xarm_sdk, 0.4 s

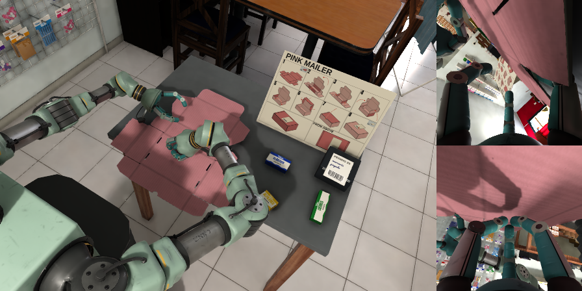R 551 6 848, -1 63 -78, -99 11 10, 6, tips 0 -11 147, 9 5 146, -9 5 146. L 688 80 867, 21 -92 -32, 13 35 -93, 67, tips 0 41 147, 36 -21 146, -36 -21 146. Base. Camera 30 -412 1753, 55 26 -80, 51 -86 7
right.set_servo_cartesian([551.3, 6.3, 848.3, 172.9, 38.2, -100.8])
right.set_gripper_position(34)
right.move_thumb(0.0, -11.3, 146.5)
right.move_index(9.1, 5.4, 146.5)
right.move_middle(-9.1, 5.5, 146.4)
left.set_servo_cartesian([687.8, 79.7, 867.0, -109.1, 11.4, -171.1])
left.set_gripper_position(398)
left.move_thumb(0.0, 41.2, 147.1)
left.move_index(35.8, -21.0, 146.5)
left.move_middle(-35.6, -20.6, 146.4)
base.move(0.0, 0.0, 0.0)

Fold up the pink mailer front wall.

right.set_servo_cartesian([557.3, 8.7, 810.5, 172.9, 38.7, -100.8])
right.set_gripper_position(36)
right.move_thumb(0.0, -10.6, 146.7)
right.move_index(9.7, 5.1, 146.4)
right.move_middle(-9.0, 5.8, 146.3)
left.set_servo_cartesian([687.9, 79.7, 867.2, -109.2, 11.6, -171.1])
left.set_gripper_position(400)
left.move_thumb(0.0, 41.2, 146.1)
left.move_index(35.7, -20.9, 146.5)
left.move_middle(-35.8, -20.8, 146.4)
base.move(0.0, 0.1, 0.0)
